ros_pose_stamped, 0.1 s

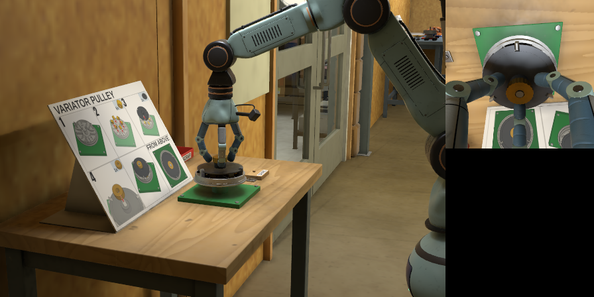R 495 108 98, 0 0 -100, 52 85 0, 45, tips 0 -30 147, 26 16 147, -26 15 146. Base. Camera -123 1498 486, 39 -89 -23, -92 -40 0
pose: {position: {x: 0.4946, y: 0.1084, z: 0.0979}, orientation: {x: 0.270, y: 0.963, z: -0.001, w: 0.003}}
gripper: {position: 0.0451}
thumb: {thumb_x: 0.0000, thumb_y: -0.0305, thumb_z: 0.1467}
index: {index_x: 0.0264, index_y: 0.0157, index_z: 0.1469}
middle: {middle_x: -0.0264, middle_y: 0.0153, middle_z: 0.1463}
base: {forward: 0.0000, left: 0.0000, turn_left: 0.000}

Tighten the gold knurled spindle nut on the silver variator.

pose: {position: {x: 0.4945, y: 0.1084, z: 0.0979}, orientation: {x: 0.033, y: 0.999, z: -0.003, w: -0.001}}
gripper: {position: 0.0452}
thumb: {thumb_x: 0.0000, thumb_y: -0.0312, thumb_z: 0.1468}
index: {index_x: 0.0264, index_y: 0.0158, index_z: 0.1469}
middle: {middle_x: -0.0265, middle_y: 0.0154, middle_z: 0.1463}
